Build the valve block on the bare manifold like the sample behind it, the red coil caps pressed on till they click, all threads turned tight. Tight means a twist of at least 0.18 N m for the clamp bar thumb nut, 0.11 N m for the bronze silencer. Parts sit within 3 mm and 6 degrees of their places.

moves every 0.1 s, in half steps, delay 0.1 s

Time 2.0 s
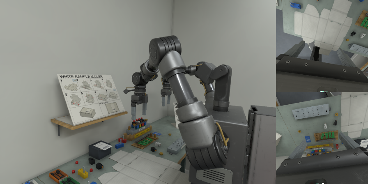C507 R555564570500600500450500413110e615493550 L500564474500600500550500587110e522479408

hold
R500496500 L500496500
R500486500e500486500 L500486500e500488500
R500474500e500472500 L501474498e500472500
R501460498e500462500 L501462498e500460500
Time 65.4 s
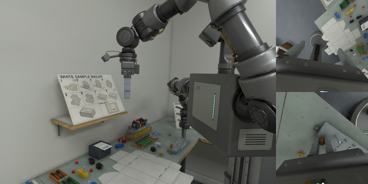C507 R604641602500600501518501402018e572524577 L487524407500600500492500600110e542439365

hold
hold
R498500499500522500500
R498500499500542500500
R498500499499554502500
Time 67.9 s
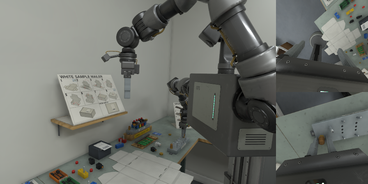C507 R604639602500600501442500419027e570521577 L487524407500600500492500600110e542439365

R478452495500502500509
R446472494500506500500
R414494493498510499500
R391506490498514499500
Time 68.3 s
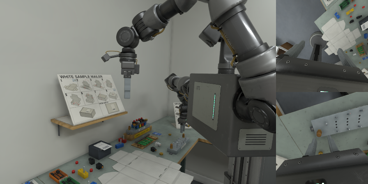C507 R596631601500600501440500420036e564512576 L487524407500600500492500600110e543439365

R381512488500514500500
R375514487500514500500
R375514487500514500500e473486493
R377514488500516500500
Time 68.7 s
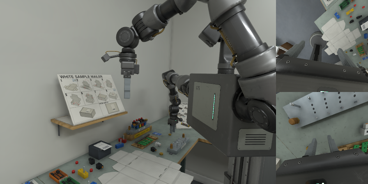C507 R571634599500600500432500427036e558507574 L487524407500600500492500600110e542439365

R377516488498516499500
R377514488498514499500
R378516489500514500500
R389518489500514500500e502542505
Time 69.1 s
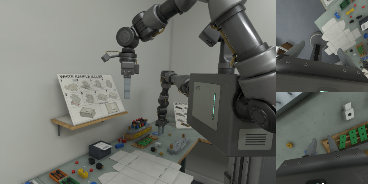C507 R545637597500600500424500435036e556509574 L487524407500600500492500600110e542439365

R402522490500512500500e516562509
R431524494502508501500e539580510
R460524496e556594511
R485516495500502500500e547570507
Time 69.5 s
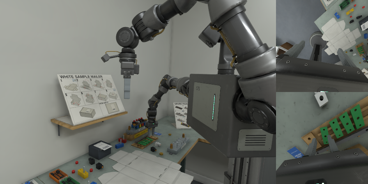C507 R528642595500600500419500441036e564525576 L486524407500600500492500600110e543439365

Re520534500
R503502499
hold
hold
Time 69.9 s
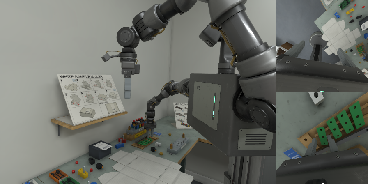C507 R527643595500600500419500441036e566530576 L487524407500600500492500600110e542439365

R500508500500498500500
R501518498
R499522497
R499518497
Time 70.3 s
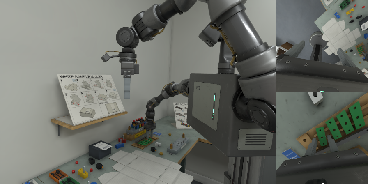C507 R526646595500600500419500441036e568535576 L487524407500600500492500600110e542439365

hold
R501502498500500500483
hold
hold
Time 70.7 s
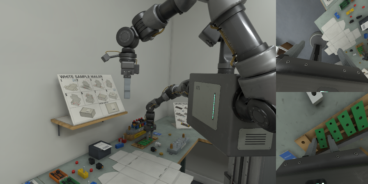C507 R526648594500600500419500441036e569537575 L487524407500600500492500600110e542439365

R500500500
hold
hold
R500496500
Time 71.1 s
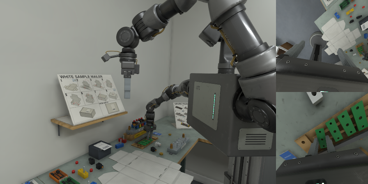C507 R526647594500600500419500441025e569537575 L487524407500600500492500600110e542439365

R502478501
R503462499502498501500
R516462487500494500500e424372495
R532472470497492501500e421388485
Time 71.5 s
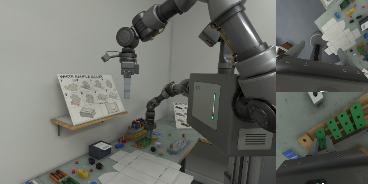C507 R527643595500600501420500440025e561522576 L487524408500600500492500600110e542438365

R546476463497492501500
R571480452499490502500
R595484441500484500500
R610488432498482499500
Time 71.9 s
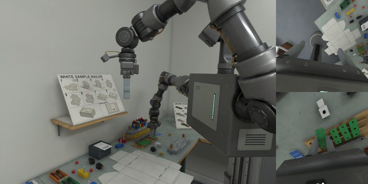C507 R539638586500600500425500434025e554507573 L486524407500600500492500600110e542439365

R609488430498482499500
R605488428500482500500e497486497
R605488430500482500500e500498500
R600492434500482500500
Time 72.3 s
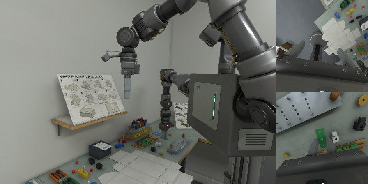C507 R561636571500600500434500425025e554503573 L487524407500600500492500600110e542439365

R588498442500484500500
R563512460500488500500
R536520478
R513516490498498499500
